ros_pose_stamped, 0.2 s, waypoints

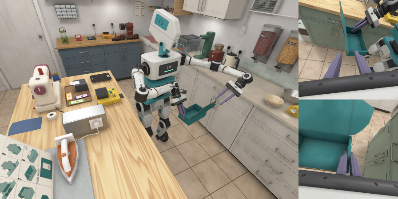R 469 -79 62, 62 1 -79, 2 -100 0, 9. L 556 183 178, -22 -71 -67, -95 -2 33, 45. Base. Camera 1025 -823 874, -65 47 -59, 56 83 4
right_pose: {position: {x: 0.4685, y: -0.0794, z: 0.0625}, orientation: {x: -0.945, y: -0.010, z: -0.326, w: 0.003}}
right_gripper: {position: 0.0087}
left_pose: {position: {x: 0.5563, y: 0.1834, z: 0.1778}, orientation: {x: 0.694, y: -0.594, z: 0.162, w: 0.373}}
left_gripper: {position: 0.0448}
base: {forward: 0.0000, left: 0.0000, turn_left: 0.000}

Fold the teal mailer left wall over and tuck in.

right_pose: {position: {x: 0.4698, y: -0.0794, z: 0.0617}, orientation: {x: -0.946, y: -0.009, z: -0.325, w: 0.004}}
right_gripper: {position: 0.0000}
left_pose: {position: {x: 0.5575, y: 0.1835, z: 0.1770}, orientation: {x: 0.694, y: -0.594, z: 0.161, w: 0.374}}
base: {forward: -0.0096, left: 0.0000, turn_left: 0.000}
